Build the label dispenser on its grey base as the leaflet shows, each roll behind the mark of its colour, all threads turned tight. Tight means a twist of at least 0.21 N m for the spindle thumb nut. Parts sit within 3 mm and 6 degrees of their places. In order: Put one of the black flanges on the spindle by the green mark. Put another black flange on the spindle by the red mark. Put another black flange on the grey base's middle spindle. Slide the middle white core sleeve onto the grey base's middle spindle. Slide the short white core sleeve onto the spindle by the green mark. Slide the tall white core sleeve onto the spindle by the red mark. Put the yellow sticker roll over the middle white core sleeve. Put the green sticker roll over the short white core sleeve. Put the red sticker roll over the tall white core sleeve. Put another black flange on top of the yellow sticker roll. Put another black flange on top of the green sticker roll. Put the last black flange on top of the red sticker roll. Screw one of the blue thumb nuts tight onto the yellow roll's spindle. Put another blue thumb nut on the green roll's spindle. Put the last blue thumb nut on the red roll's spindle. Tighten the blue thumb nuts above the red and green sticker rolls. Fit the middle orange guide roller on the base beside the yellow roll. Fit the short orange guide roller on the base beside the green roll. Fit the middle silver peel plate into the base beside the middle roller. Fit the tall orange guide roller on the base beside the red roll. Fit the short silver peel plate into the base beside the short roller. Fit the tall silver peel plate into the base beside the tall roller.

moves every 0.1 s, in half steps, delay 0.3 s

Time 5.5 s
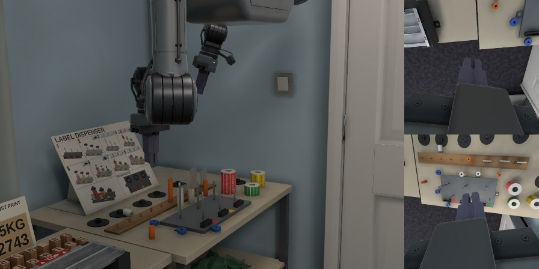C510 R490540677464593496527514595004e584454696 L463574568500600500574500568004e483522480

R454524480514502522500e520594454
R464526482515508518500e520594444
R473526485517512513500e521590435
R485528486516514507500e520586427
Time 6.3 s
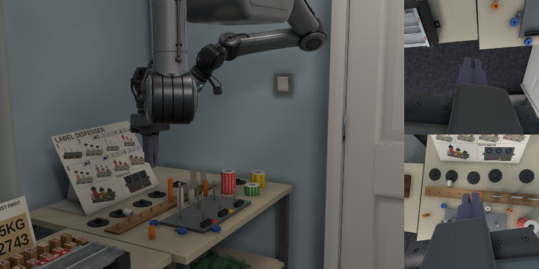C510 R475553668444581518532501595004e592493672 L463574568500600500574500568004e483522480

R536540471500516478500e503552404
R542540464495514474500e501544404
R545538457493512473500e500536407
R546536449489510473500e496528411
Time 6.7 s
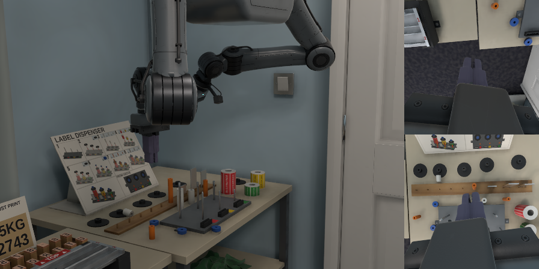C510 R481561663457586527543493590004e594507651 L463574568500600500574500568004e483522480

R545532445485508474500
R545526445483506475500
R539520444484504476500e492512432
R535518443482502481500e495506446 L500500500
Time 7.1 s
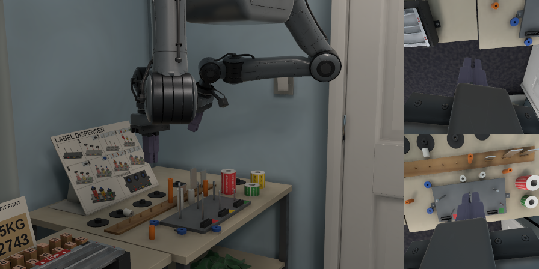C510 R490568654475594523548491587004e594513635 L463574568500600500574500568004e483522480

R529512448483502483500e493504448
R526508453483502485500e490502453
R519506460486500488500
R515504469488500492500
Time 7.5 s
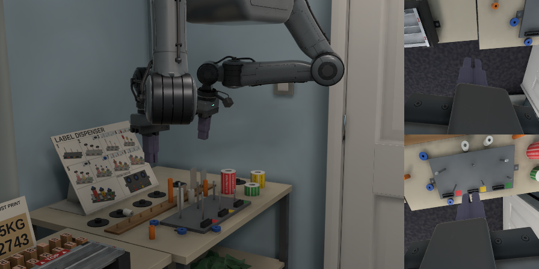C510 R499573640493599509550495587004e592516616 L463574568500600500574500568004e483522480

R509502480493500495500
R504502489
R502500498500500498500
hold
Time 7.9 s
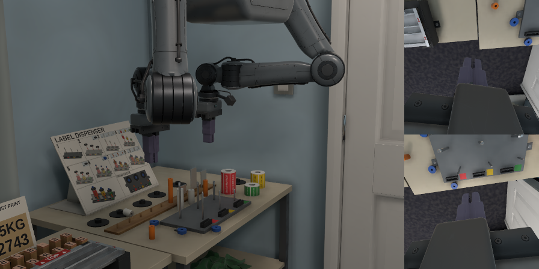C510 R503574633499600501550500587004e590516608 L463574568500600500574500568004e483522480

hold
hold
B500498500
B498489500
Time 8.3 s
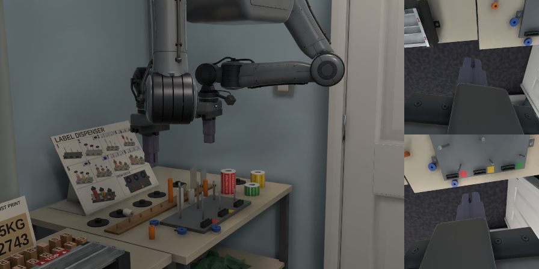C510 R503574633500600500549500587004e590516609 L463574568500600500574500568004e483522480

B495474500
R505500505500500500500 B492460500
B490450500
B490447501
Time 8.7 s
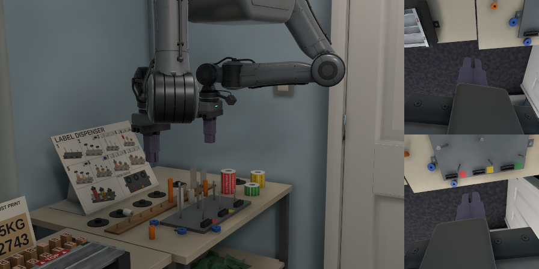C510 R504574635500600500550500587004e591516610 L464574570499600500574501568004e484522482

B491450501
B492460500
B495474500
B498489500
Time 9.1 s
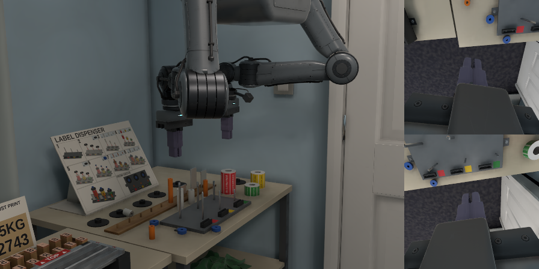C510 R522574654500600500549500587004e609516629 L482574589500600500574500568004e502522501

hold
R497500496
hold
hold
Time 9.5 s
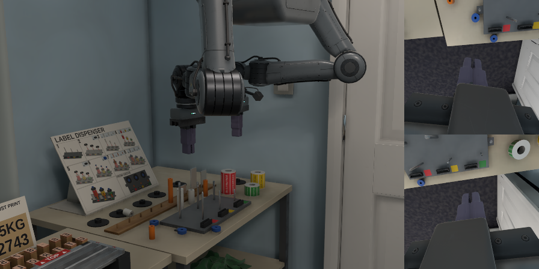C510 R527574659500600500549500587004e614516634 L487574594500600500574500568004e507522506

hold
hold
R500504500 L500504500
R500516500e500516500 L500516500e500516500
R500532500e500534500 L500532500e500534500
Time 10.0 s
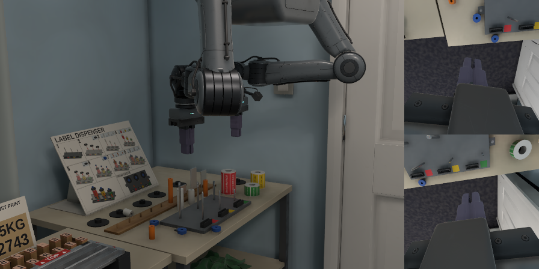C510 R526574658500600500549500587004e614516634 L486574593500600500574500568004e507522506

R500544500e500542500 L500544500e500542500
R500550500e500540500 L500550500e502540500
R500548500e500540500 L500548500e502540500
R500542500e500540500 L500542500e502540500
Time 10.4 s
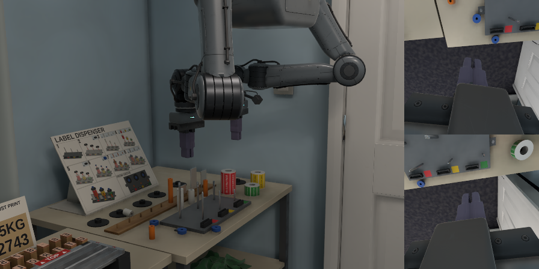C510 R526578659500600500549500587004e614519634 L486578593500600500574500568004e507525506

R500536500e500540500 L500536500e500540500
R500538500e500540500 L500538500e500540500
R500534500e500540500 L500536498e498540498
R500522500e500534500 L500522500e494534499
